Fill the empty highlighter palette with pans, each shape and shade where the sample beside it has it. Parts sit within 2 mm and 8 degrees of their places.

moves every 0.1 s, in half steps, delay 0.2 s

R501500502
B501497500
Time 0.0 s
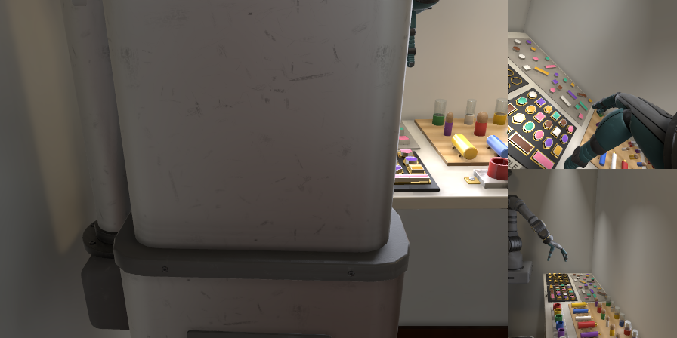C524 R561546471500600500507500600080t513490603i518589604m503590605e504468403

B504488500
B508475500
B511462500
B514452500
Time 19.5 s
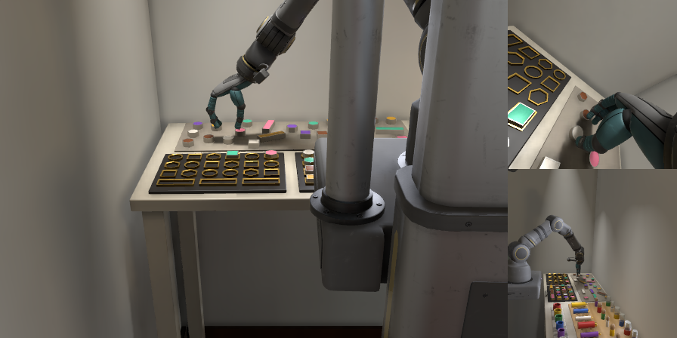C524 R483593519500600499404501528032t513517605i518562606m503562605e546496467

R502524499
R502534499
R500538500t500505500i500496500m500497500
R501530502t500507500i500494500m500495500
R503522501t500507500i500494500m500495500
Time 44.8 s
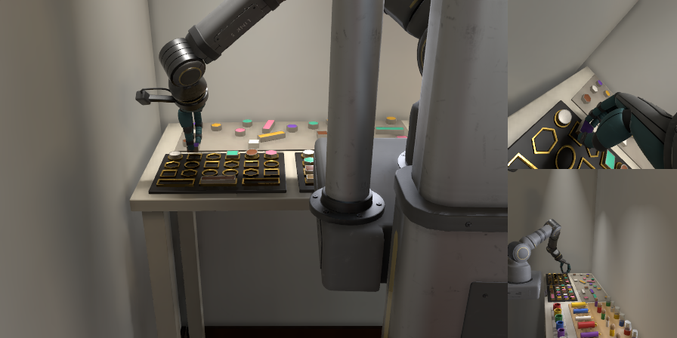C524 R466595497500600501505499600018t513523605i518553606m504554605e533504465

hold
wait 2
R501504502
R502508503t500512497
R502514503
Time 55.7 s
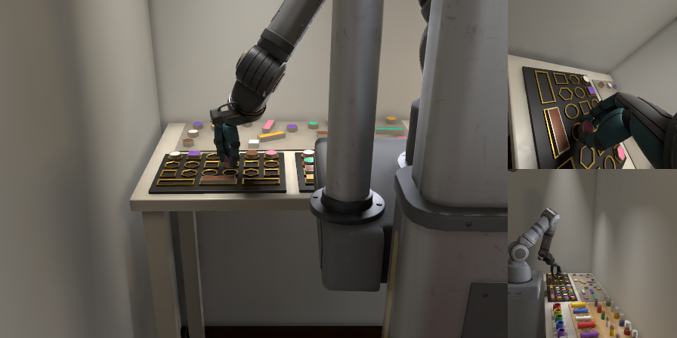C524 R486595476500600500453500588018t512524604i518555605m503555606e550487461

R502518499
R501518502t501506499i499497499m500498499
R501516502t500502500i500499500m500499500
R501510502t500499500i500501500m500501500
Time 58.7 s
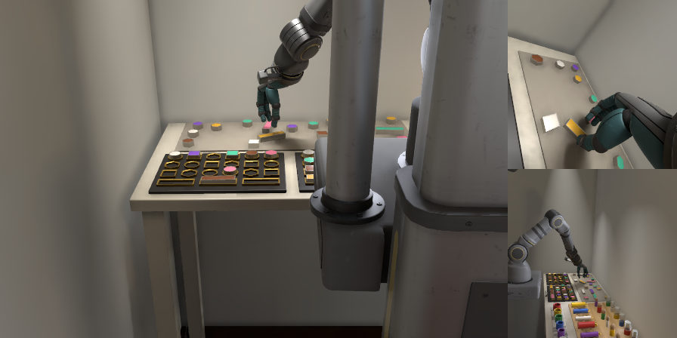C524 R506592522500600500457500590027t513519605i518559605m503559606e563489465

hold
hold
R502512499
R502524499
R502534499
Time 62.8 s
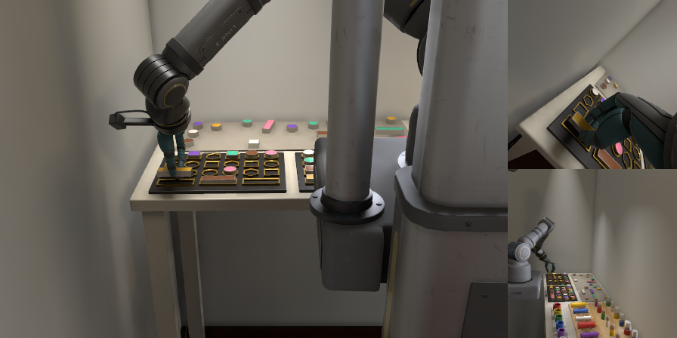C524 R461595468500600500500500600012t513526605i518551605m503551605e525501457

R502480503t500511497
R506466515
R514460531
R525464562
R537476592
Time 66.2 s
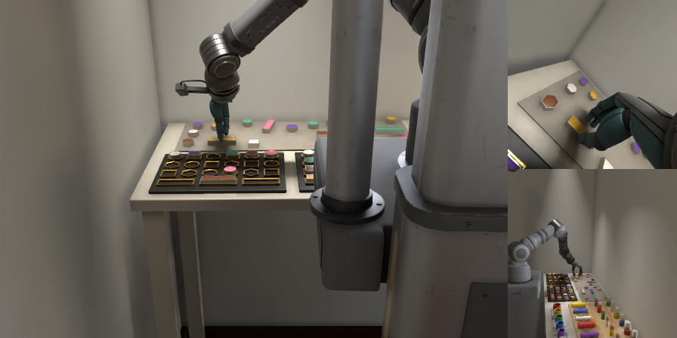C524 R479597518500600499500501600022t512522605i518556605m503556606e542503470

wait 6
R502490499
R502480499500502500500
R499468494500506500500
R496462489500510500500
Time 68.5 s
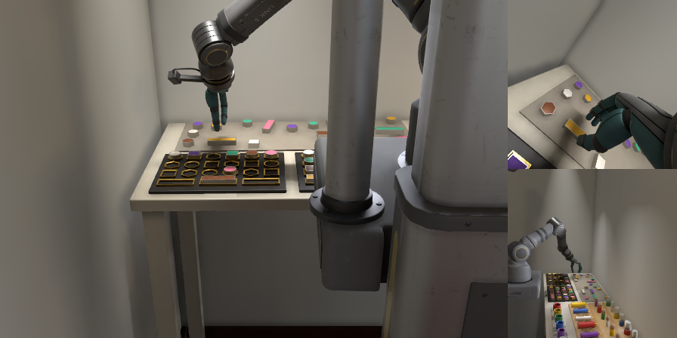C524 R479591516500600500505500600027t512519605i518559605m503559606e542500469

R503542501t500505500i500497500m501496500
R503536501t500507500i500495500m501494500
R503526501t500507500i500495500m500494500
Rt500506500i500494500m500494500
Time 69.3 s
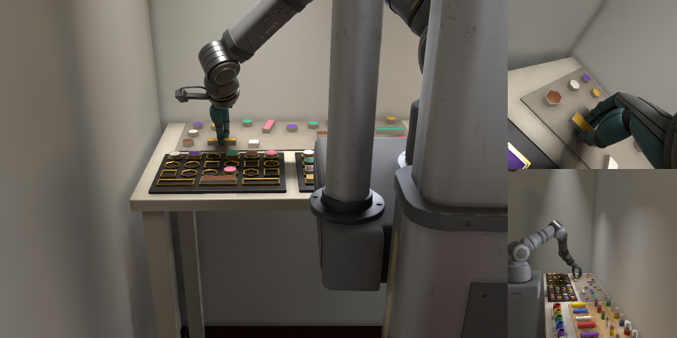C524 R480600517500600500501500600014t512526605i518553606m503552606e541505471

Rt501514495i499494497m500495497
R502498499t501512496m500495498
R502488499t501512496i500493498e508498502
R501474497
R497458488
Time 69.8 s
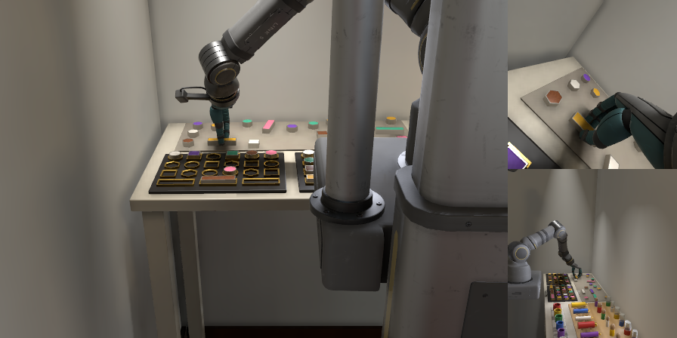C524 R480600517500600500501500600012t512527604i518552605m503552605e541505471

R490450471
R480456442
R468468415
R461482393
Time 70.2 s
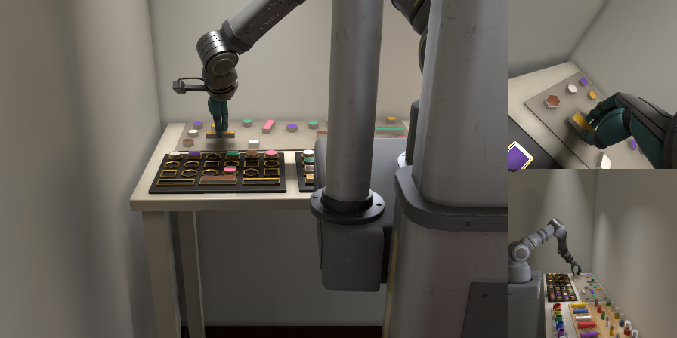C524 R479594514500600500501500600012t513527604i518552605m503552605e542502470

R456492380
R453496374
R454498372
R454498372
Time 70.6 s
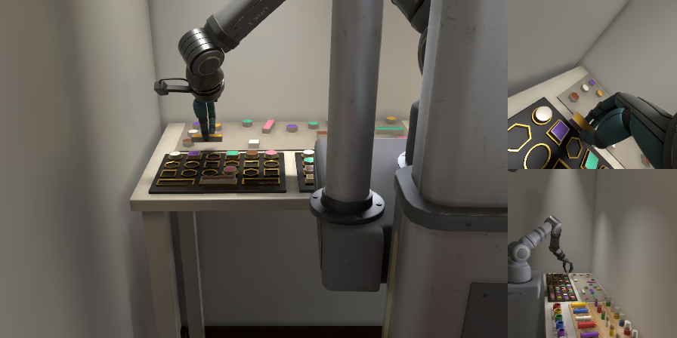C524 R472591498500600500501500600012t513527604i518552605m503552605e539498465

R456500375500498500500
R460504391
R466506408
R477510439
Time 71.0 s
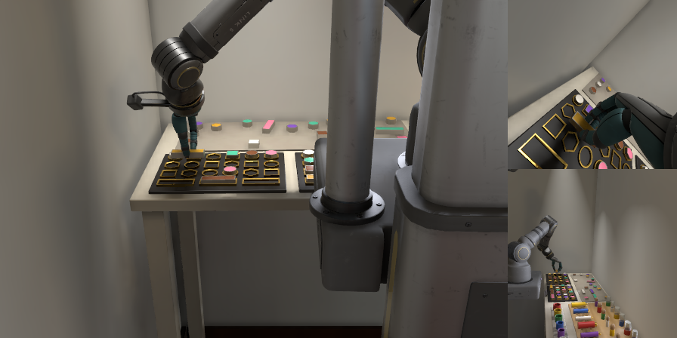C524 R465591478500600500501500600012t513527604i518552605m503552605e532498460

R488514465
R495516484498500501500
R500514496
R502510499
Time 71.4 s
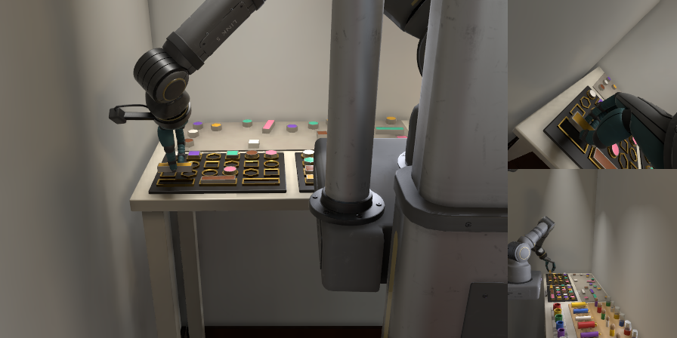C524 R461593468500600500501500600012t513527604i518552605m503552605e526500456

hold
hold
hold
hold
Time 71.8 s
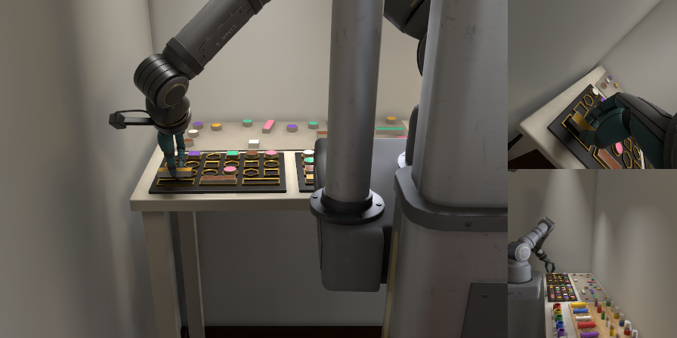C524 R461595467500600500501500600012t513527604i518552605m503552605e525501456

R501490502
R502478503
R506466515
R514458531
R525464562
R535474593
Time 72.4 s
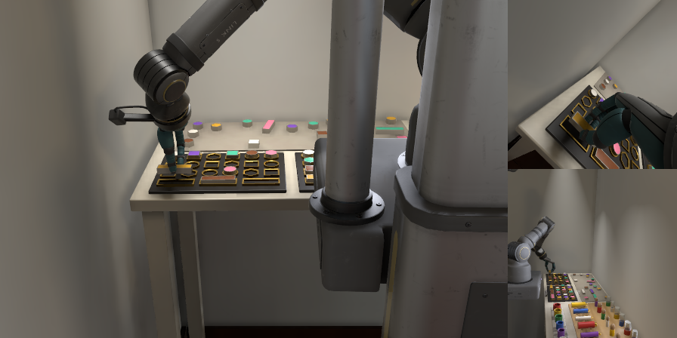C524 R461593468500600500501500600012t513527604i518552605m503552605e526500456

R545486618
R550494631
R553498636
R554502638
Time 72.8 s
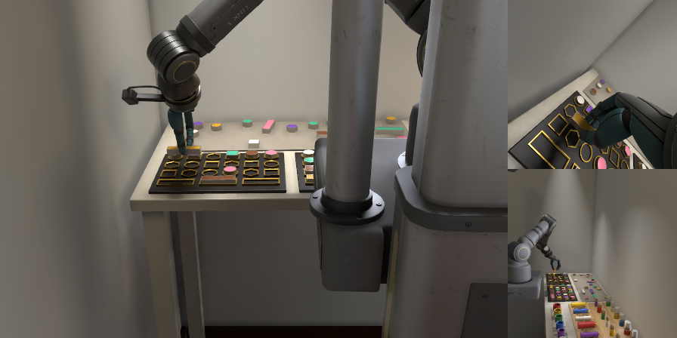C524 R466588480500600500500500600012t513527604i518552605m503552605e533496459

R553506636
R552514630
R541516608
R534518584t500511497i499492498
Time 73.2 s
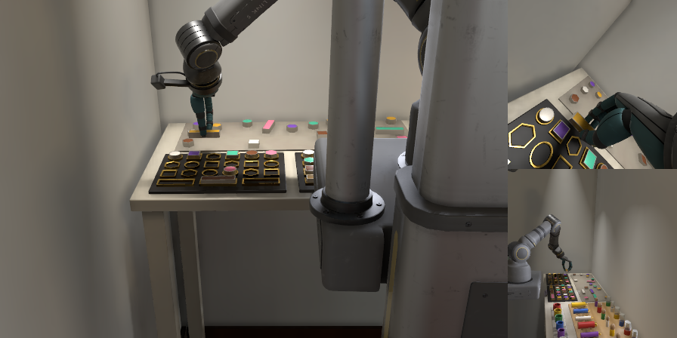C524 R473588501500600500501500600012t513527604i518552605m503552605e540497465

R522516552
R513512530
hold
hold
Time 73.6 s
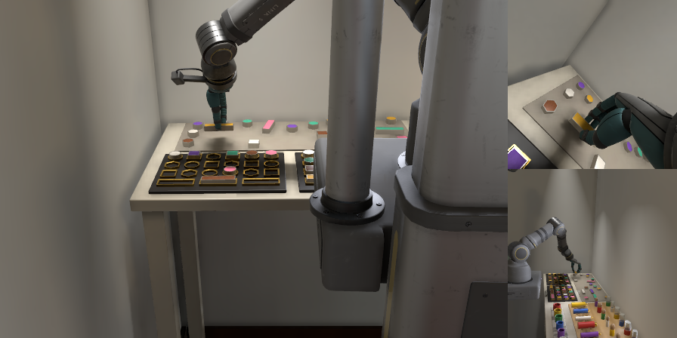C524 R479591516500600499501501600012t512527605i518552606m503552605e543500469

hold
hold
R502506499
R502514499e500510507
R503522498e498514508
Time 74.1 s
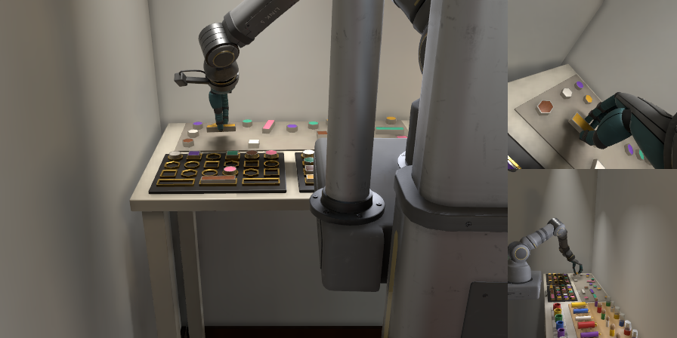C524 R479592518500600500501500600012t512527605i517552606m503552605e543501470

R502522499e498516508
R502520499
R502512499t501509497i500494498m500497499
R503506501t500503499i500498499m500499499
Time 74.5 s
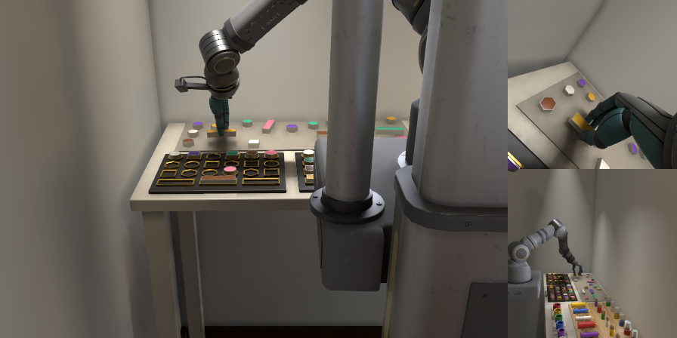C524 R479596517500600500501500600012t512527605i517552606m503552605e543503471

Rt500499500i500501500m500501500
Rt500499500i500502500
Rt500498500i500502500m500502500
Rt500498500i500503500m500503500
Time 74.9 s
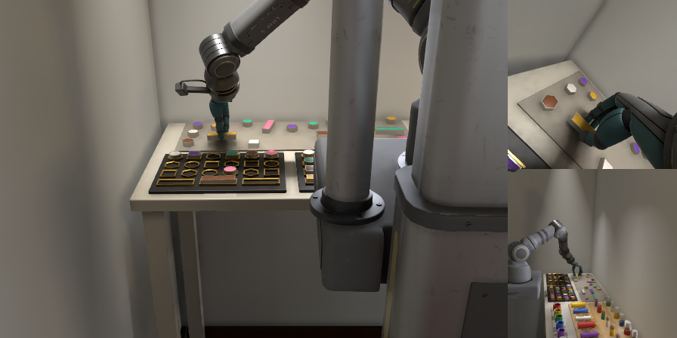C524 R479597517500600500500500600015t512525605i518553606m503553605e543504471

Rt500495500i500506500m500506500
Rt501495500m500505500
Ri500503500
hold
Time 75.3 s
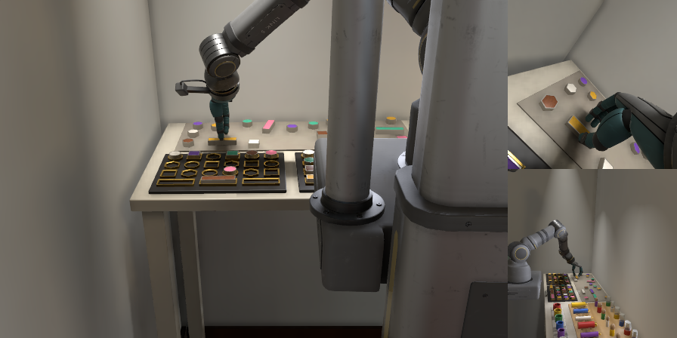C524 R479597518500600500501500600022t512522605i518557606m503557605e543504471

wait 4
R502490499
R501482497
R497470495500504500500
R494464490500506500500
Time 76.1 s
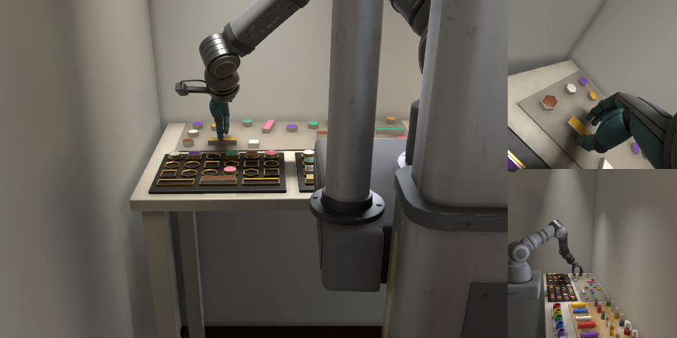C524 R479597517500600500501500600027t512519605i518559606m503559605e543504471

R491468489500506500500
R494476490500506500500
hold
hold
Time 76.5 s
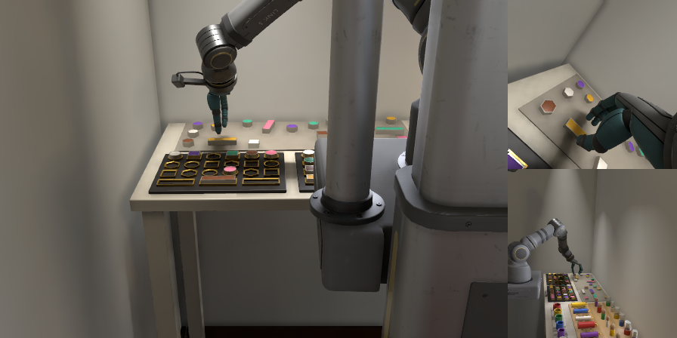C524 R478592516500600500503500600027t512519605i518559606m503559605e543502470

hold
hold
hold
R509502507500494500500
R513508511500490500500
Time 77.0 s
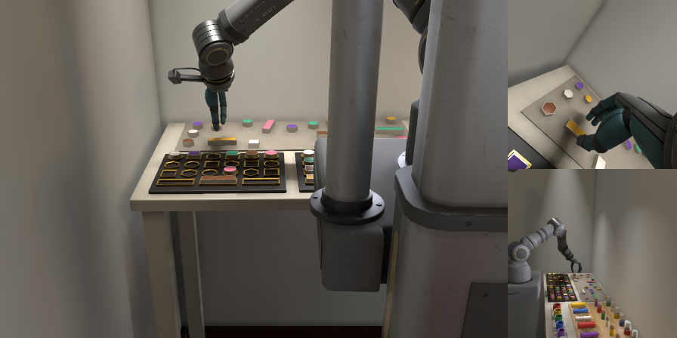C524 R478591515500600500505500600027t512519605i518559606m503559605e543501469

R514518512
R510530508
R507540503
R503542501t500505500i500496500m501497500
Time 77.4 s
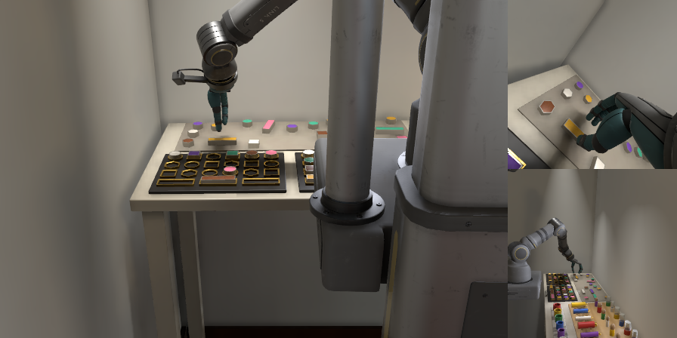C524 R479592517500600500501500600027t512519605i518559606m503559605e544501470

R502536499t500507500i500494500m501495500
R500526500i500494500m500495500
Rt500505500i500494500m500495500
R503506501t500505500m500495500
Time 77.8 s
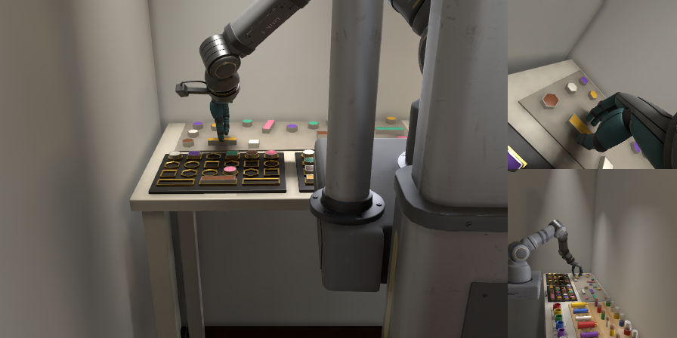C524 R480598517500600500500500600021t513522605i518556606m504557605e542504471

Rt500500499i500499500m500495500
Rt500503499i500497499m500499499
Rt501507498i500494498m500499499
Rt501512497i500492497m500498498
R502498499t501513496i500491497m500497498
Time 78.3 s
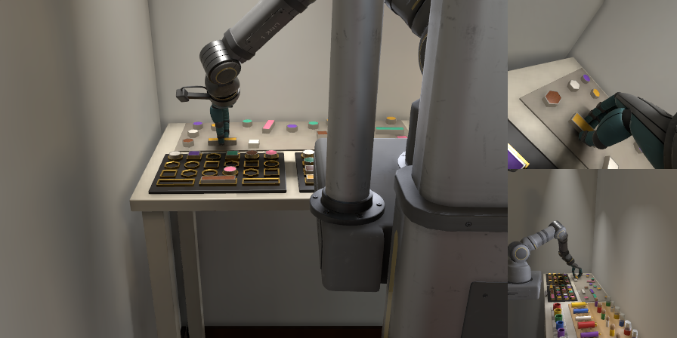C524 R480600517500600500500500600014t513525605i518552606m503552606e542505471

R502488499
R501474497t501511497m500497499
R497458488
R491450473
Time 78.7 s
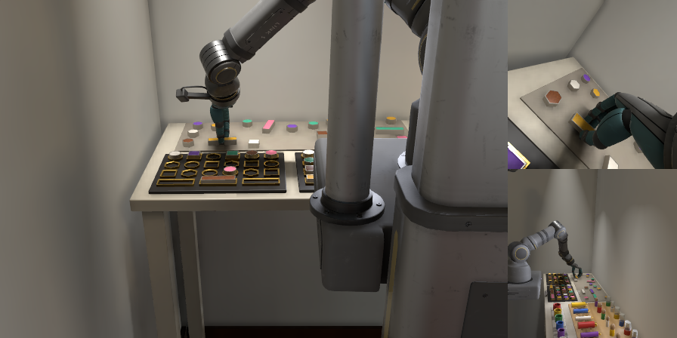C524 R480599517500600500500500600012t512527604i519551605m503553605e542505471

R480456442
R467468413
R460482391500502500500
R455492378
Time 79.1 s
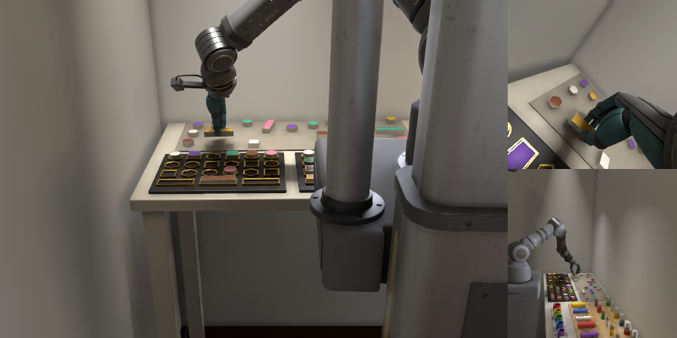C524 R478593512500600500500500600012t512526604i519551605m503553605e543501469

R455496373
R454498372500502500500
R454498372
R454500376500502500500
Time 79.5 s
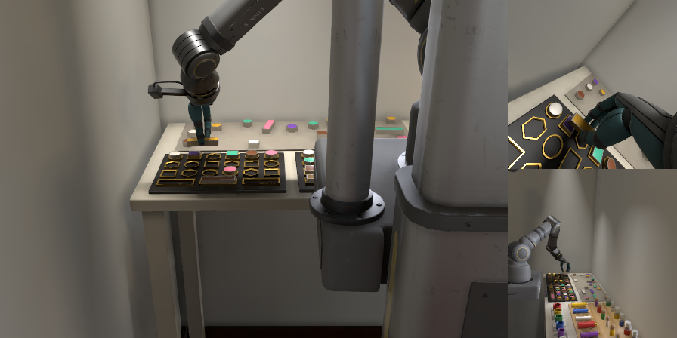C524 R471591493500600500501500600012t512526604i519551605m503553605e537498464

R459502389
R466506408500502500500
R479510438
R490514464
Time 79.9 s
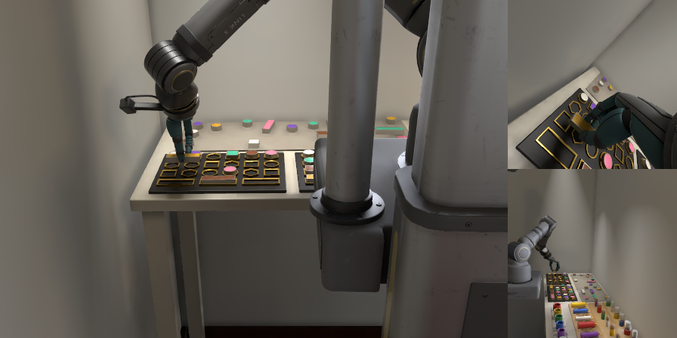C524 R463592474500600500502500600012t512526604i519551605m503553605e530499459

R497516483
R499514494
R500510500
R501506502
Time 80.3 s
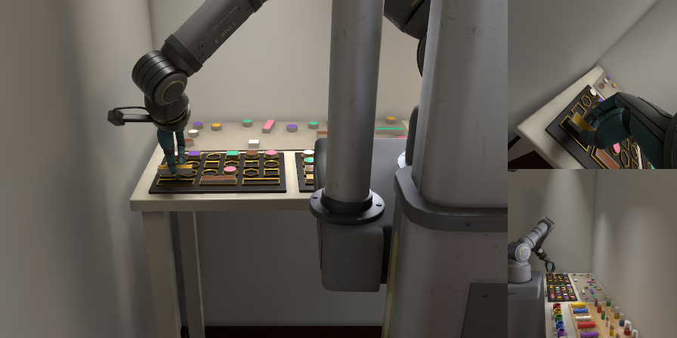C524 R461594467500600501503499600012t512526604i519551605m503553605e526501456

Rt502512497
hold
hold
R501504502500506500500
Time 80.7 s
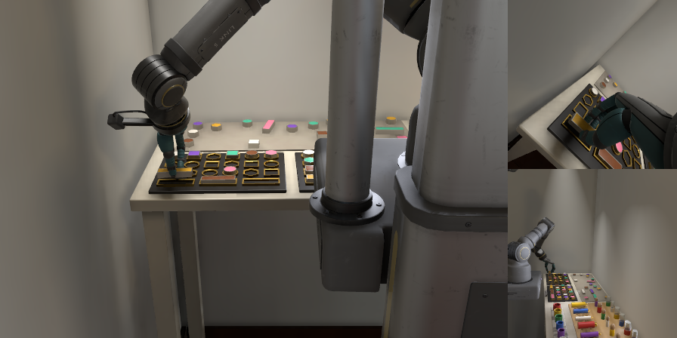C524 R461595467500600500503500600012t512527605i519551605m503553605e525502456

R501510502500510500500
R501516502
R503518501t502509497i499494498m500497499
R503514501t501503499i500498499m500499499
